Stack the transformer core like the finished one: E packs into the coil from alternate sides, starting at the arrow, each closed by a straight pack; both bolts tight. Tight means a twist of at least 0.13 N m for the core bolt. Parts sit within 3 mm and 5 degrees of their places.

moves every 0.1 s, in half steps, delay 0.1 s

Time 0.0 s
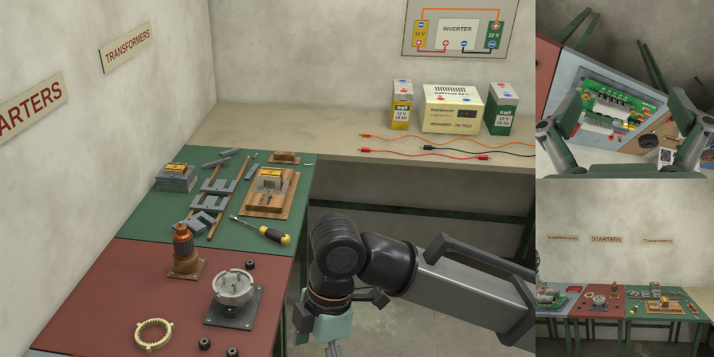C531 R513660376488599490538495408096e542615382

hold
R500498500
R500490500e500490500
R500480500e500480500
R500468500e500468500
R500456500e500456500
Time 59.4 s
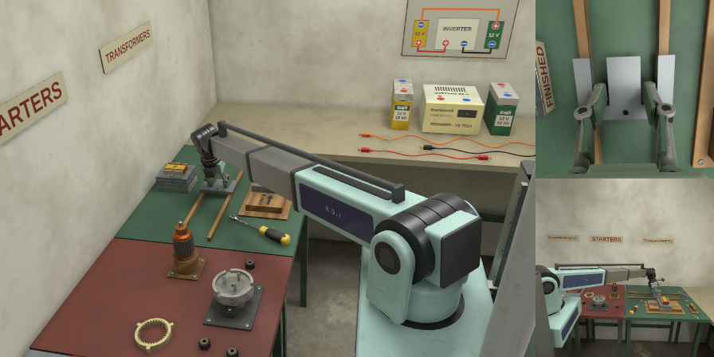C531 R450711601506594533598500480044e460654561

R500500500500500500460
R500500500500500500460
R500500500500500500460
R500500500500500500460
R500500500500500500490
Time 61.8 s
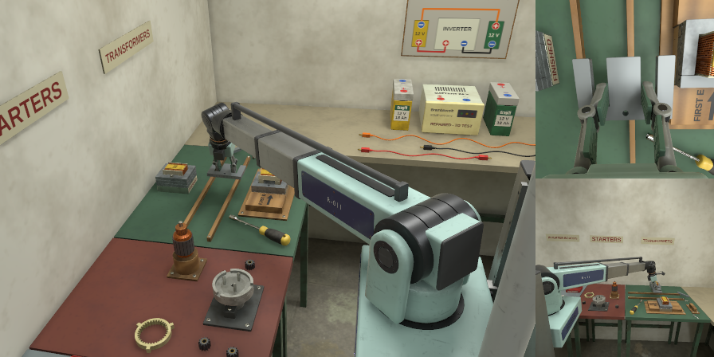C531 R461691592502595532598505481038e473635552

R627490418502502496500
R623516430502502490500
R605544452502502490500
R582564475502502490500
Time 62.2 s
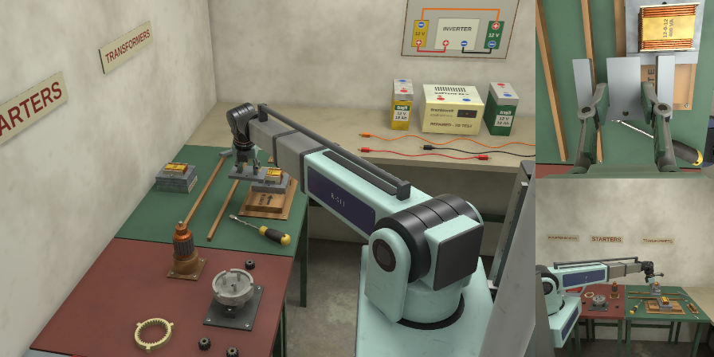C531 R482689578503594533598504481038e494634537

R554564495
R532556507
R516534506
R506518504
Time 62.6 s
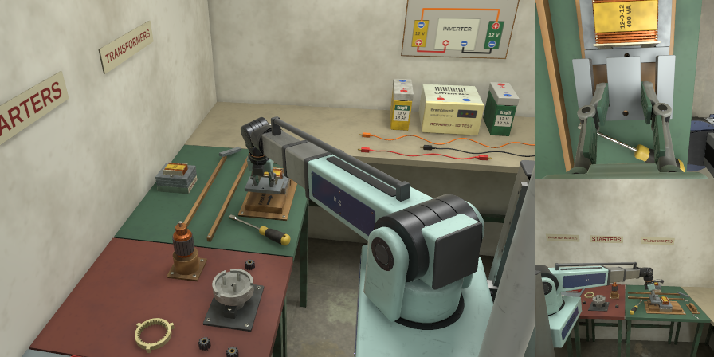C531 R491698577506594533598501480038e498642536

hold
hold
hold
R500500502
R502504508
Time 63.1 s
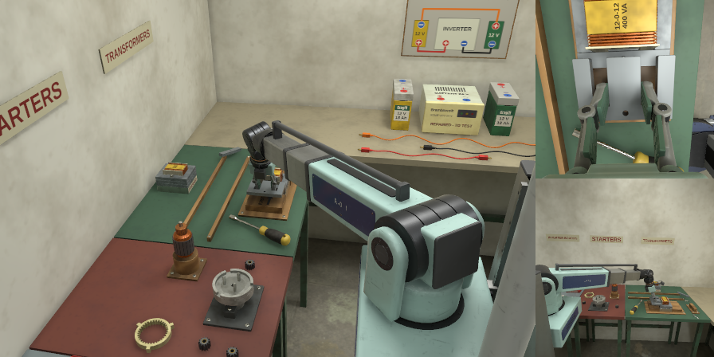C531 R491700578506594533598501480038e498643536

R504504518
R506502526
R507498532
R507498534
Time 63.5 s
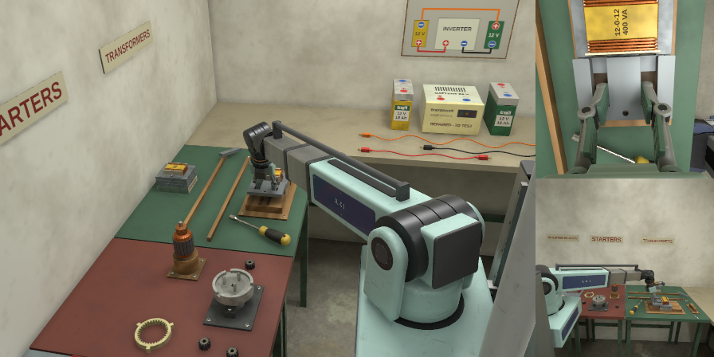C531 R491701580506594533598500480038e499644538

R507496534
R507498530
R506496520
R504500510500500500510
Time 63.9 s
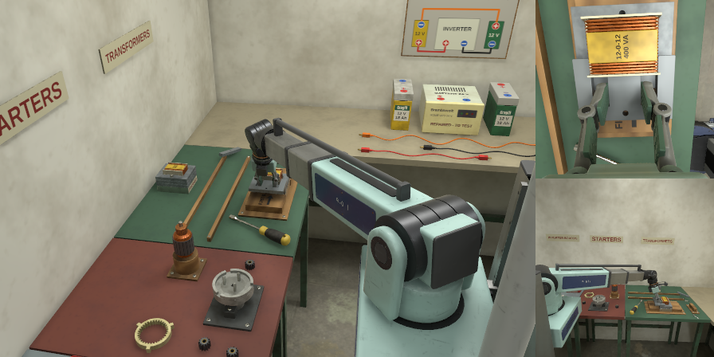C531 R493702585506594533598501480038e499644543

R500500504500500500506
hold
hold
hold
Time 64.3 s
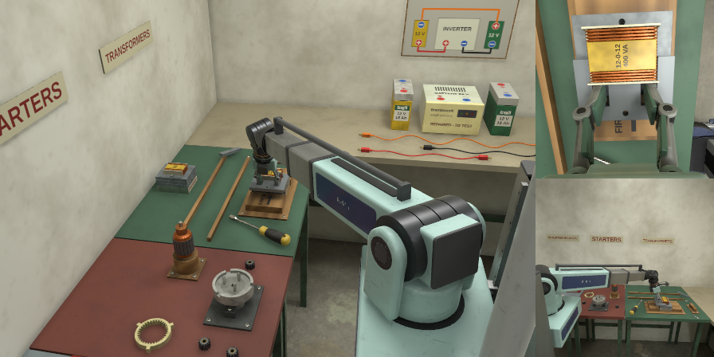C531 R493701587506594533598500480044e499644545

hold
R500484494
R498470486
R495466470
R491474456
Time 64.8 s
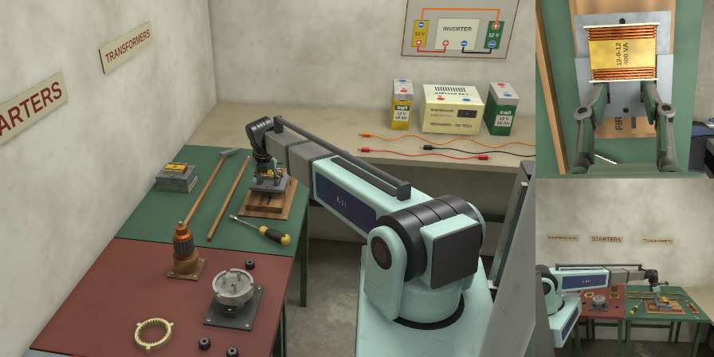C531 R493699585506594533598500480044e499643544

R487486442
R487496432
R489510442
R493522458498500500500
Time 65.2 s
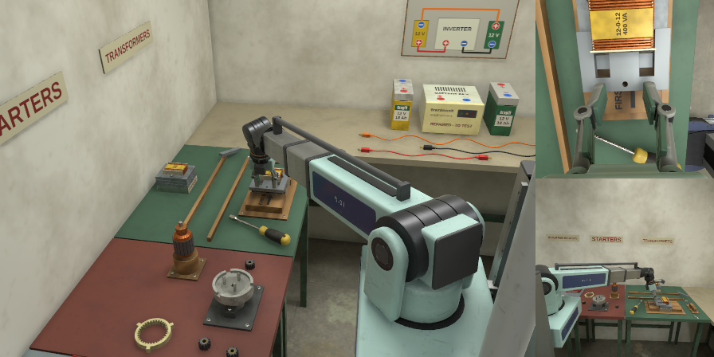C531 R491697577506594533598500480044e498640537

R496534480
R498536494
R500528506
R502518512
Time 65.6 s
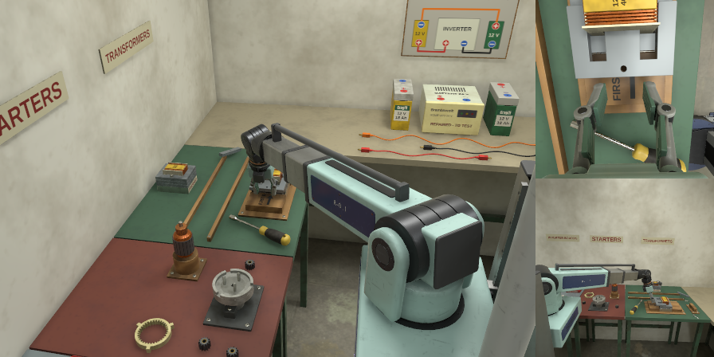C531 R490701573506594533598500480044e498643532

R504508514
R504504514
R504500512
R502500512
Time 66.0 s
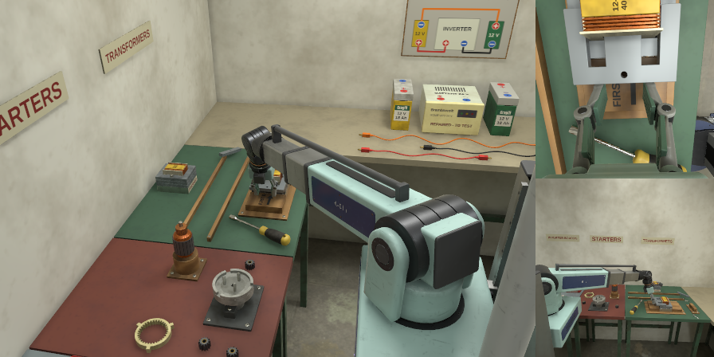C531 R491703575506594533598500480044e498645535

R502500512
R502500512
R502500512
R502500512
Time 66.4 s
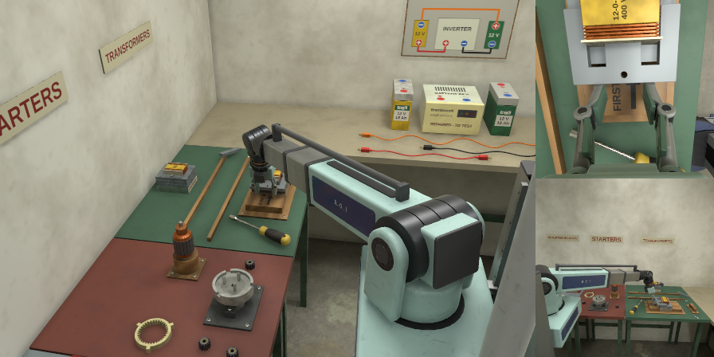C531 R491703577506594532598500480044e498645536

R502502512
R502502512
R502502512
R502500510
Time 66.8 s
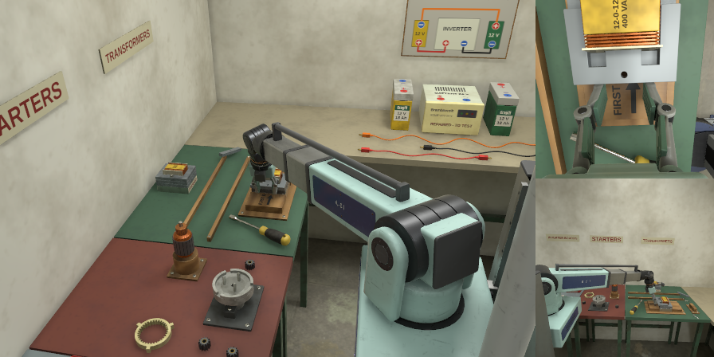C531 R491703578506594533598500480044e498645538

R502500512
R504500512
R504500512
R504502512
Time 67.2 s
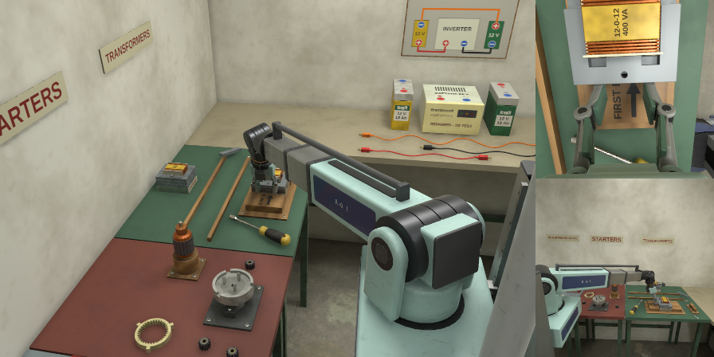C531 R492703580506594533598500480044e499645539

R502502512
R502502510
R502500508
hold
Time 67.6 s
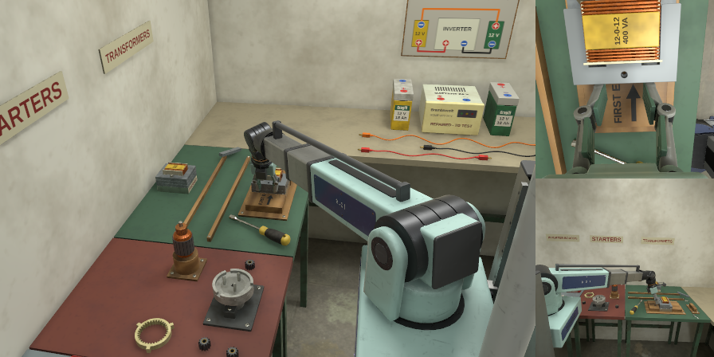C531 R492703582506594533598500480044e499645541

hold
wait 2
R498490496
R496478494502502500490
R488454504502504502488
